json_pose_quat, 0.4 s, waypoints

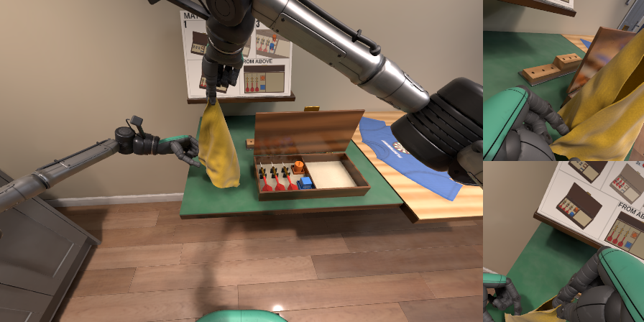R 521 70 335, 1 25 -97, 100 2 2, 0, tips 8 45 124, 17 51 126, 6 45 63, -10 43 56, -22 42 51. L 536 126 124, -44 -77 -47, -87 49 0, 16, tips 15 -25 124, 15 -68 126, 6 -44 74, -10 -40 66, -21 -39 60. Base. Head 0 39. Camera 127 0 512, 72 -1 -69, -1 -100 0
{"right": {"position": [0.521, 0.070, 0.335], "rotation": [0.083, -0.693, -0.710, -0.093], "gripper": 0.000, "thumb": [0.008, 0.045, 0.124], "index": [0.017, 0.051, 0.126], "middle": [0.006, 0.045, 0.063], "ring": [-0.010, 0.043, 0.056], "little": [-0.022, 0.042, 0.051]}, "left": {"position": [0.536, 0.126, 0.124], "rotation": [0.446, 0.431, -0.740, 0.260], "gripper": 0.016, "thumb": [0.015, -0.025, 0.124], "index": [0.015, -0.068, 0.126], "middle": [0.006, -0.044, 0.074], "ring": [-0.010, -0.040, 0.066], "little": [-0.021, -0.039, 0.060]}, "base": [0.000, 0.000, 0.000], "head": [-0.006, 0.674]}

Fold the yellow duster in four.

{"right": {"thumb": [0.018, 0.068, 0.115], "index": [0.021, 0.027, 0.114], "middle": [0.006, 0.044, 0.063], "little": [-0.021, 0.041, 0.051]}, "left": {"position": [0.537, 0.123, 0.124], "gripper": 0.005, "thumb": [0.015, -0.031, 0.124], "index": [0.015, -0.058, 0.125], "ring": [-0.010, -0.040, 0.067]}}
